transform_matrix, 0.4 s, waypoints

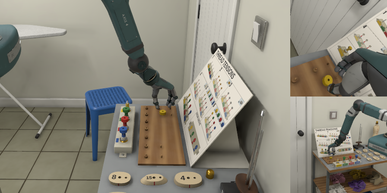R 647 106 57, 0 0 -100, 99 15 0, 33, tips 15 23 125, 21 71 126, 4 71 125. Camera 329 -836 615, 22 86 -46, 97 -25 0
matrix: -0.151 0.989 -0.001 0.647 0.989 0.151 0.001 0.106 0.001 -0.001 -1.000 0.057; gripper: 0.033; thumb: 0.015 0.023 0.125; index: 0.021 0.071 0.126; middle: 0.004 0.071 0.125

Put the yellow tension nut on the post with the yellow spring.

matrix: -0.160 0.987 -0.001 0.647 0.987 0.160 0.000 0.109 0.001 -0.001 -1.000 0.025; index: 0.021 0.071 0.125
